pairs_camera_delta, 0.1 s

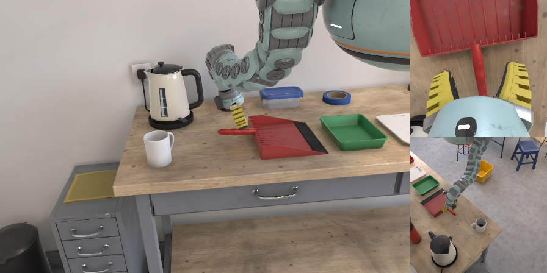R 118 -54 1230, 37 83 43, 5 44 -90, 75. Camera 593, -7 -89 -44

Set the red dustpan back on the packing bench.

position x=-12 y=-28 z=-12 rotation rx=-0.1 ry=+0.1 rz=-0.3 grip=+11
